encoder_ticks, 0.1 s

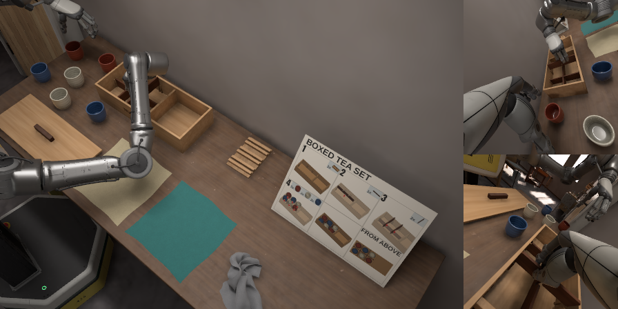R joints 64 38 -29 93 103 -98 -44, 628 -102 90, -1 3 -100, -32 95 3, 2, tips 17 39 135, 25 59 135, 7 56 135, -11 46 60. L joints 72 74 -42 118 98 -72 13, 599 221 203, 0 0 -100, -64 77 0, 104, tips 9 10 133, 25 -112 135, 6 -113 135, -11 -113 131. Torso joints 536. Base. Camera 181 -1182 1300, 36 43 -83, 75 -66 -2
2778,2484,1719,3104,3224,932,1551,2,17,39,135,25,59,135,7,56,135,-11,46,60,2870,2893,1575,3389,3167,1225,2193,104,9,10,133,25,-112,135,6,-113,135,-11,-113,131,536,0,0,2048

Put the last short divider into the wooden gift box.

2779,2482,1718,3101,3222,932,1549,0,12,52,130,25,55,134,6,48,130,-11,45,61,2870,2893,1575,3388,3167,1225,2193,104,9,10,133,25,-112,135,6,-113,135,-11,-113,131,536,0,0,2048
